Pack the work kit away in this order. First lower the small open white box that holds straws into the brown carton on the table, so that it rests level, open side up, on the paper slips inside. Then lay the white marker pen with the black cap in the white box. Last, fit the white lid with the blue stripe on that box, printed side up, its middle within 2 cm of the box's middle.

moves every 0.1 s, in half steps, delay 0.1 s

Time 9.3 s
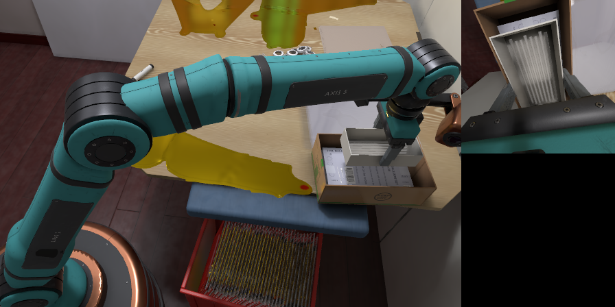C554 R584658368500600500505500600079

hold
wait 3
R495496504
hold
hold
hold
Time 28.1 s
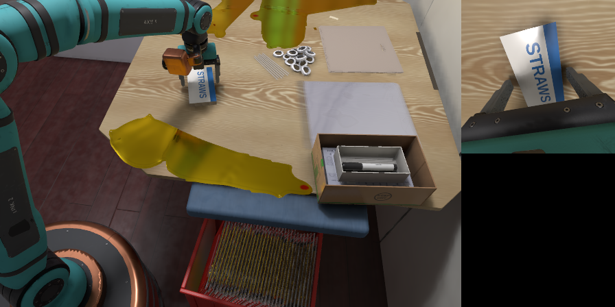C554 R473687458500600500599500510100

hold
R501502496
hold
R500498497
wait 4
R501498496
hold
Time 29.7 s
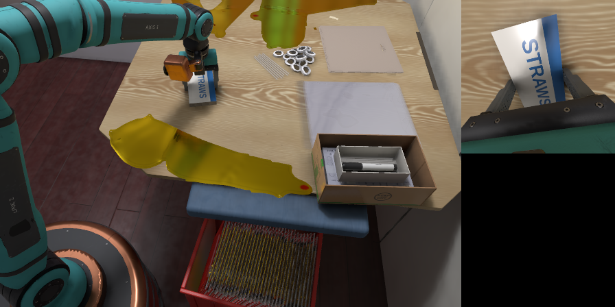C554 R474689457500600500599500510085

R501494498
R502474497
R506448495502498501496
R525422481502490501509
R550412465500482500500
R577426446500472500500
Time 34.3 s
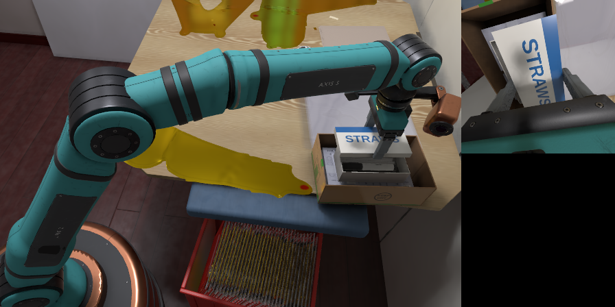C554 R584664373503600495505505600084

R500524470
R502514484
R503504490
R502502494503500500500
R501502496504500501500
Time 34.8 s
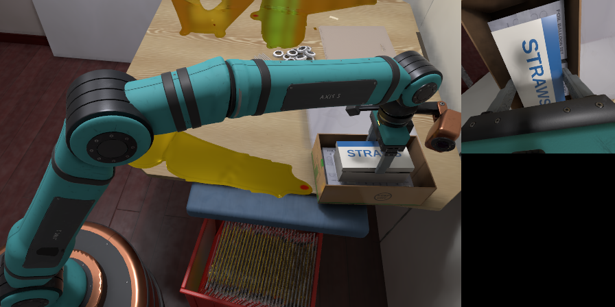C554 R584668369503600494505506600084

R501504496508500503500
R500504497509500505500
R500506497509500505500
R497510500
R497514500504500501500
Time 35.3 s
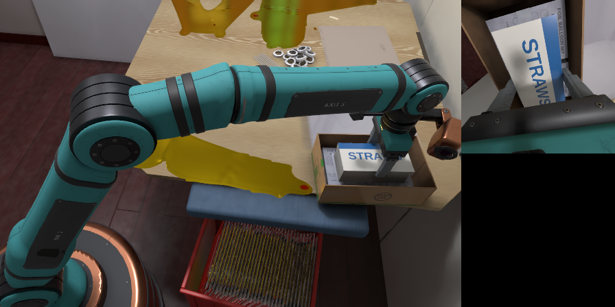C554 R585669368501600500505500600084

R497510500
hold
hold
hold
hold
R497496500500500500514
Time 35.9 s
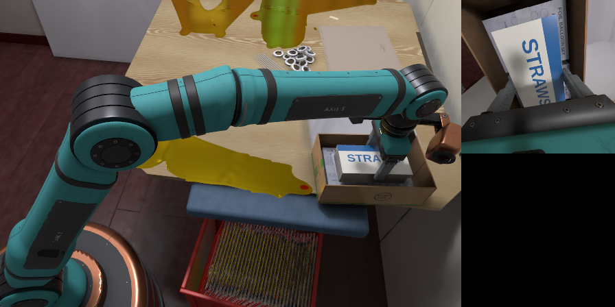C554 R585671368500600501505499600085

hold
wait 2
R497494500
R497478500
R497458500498500499503
R493430499
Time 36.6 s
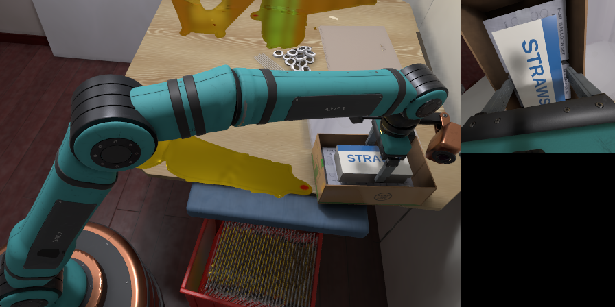C554 R585670368500600501505499600099

R487410500497500500509
R479400501
R473406502499500502512
R473424502
R479442501
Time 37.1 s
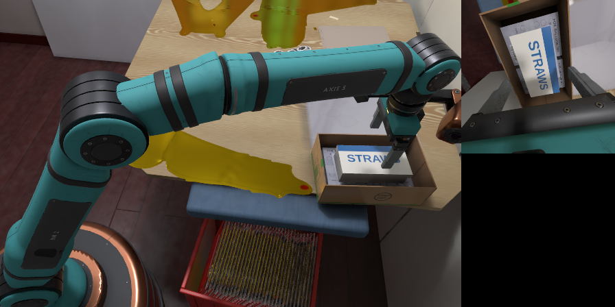C554 R582652368500600500505500600110

R487466500
hold
R497494500
hold
hold
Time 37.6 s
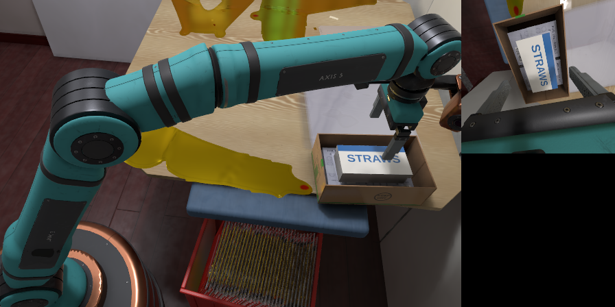C554 R580646368500600500505500600110

hold
hold
hold
hold
hold
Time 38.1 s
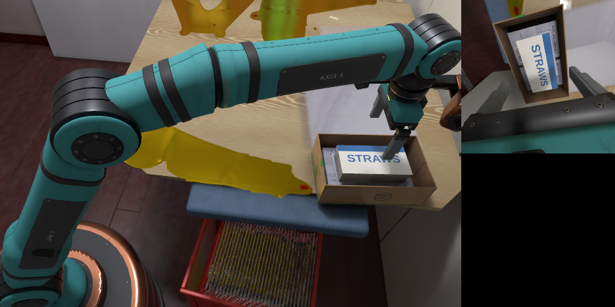C554 R580646368500600500505500600110

hold
hold
hold
hold
hold
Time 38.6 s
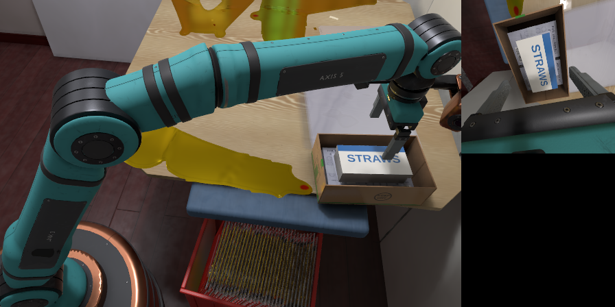C554 R580646368500600500505500600110

done
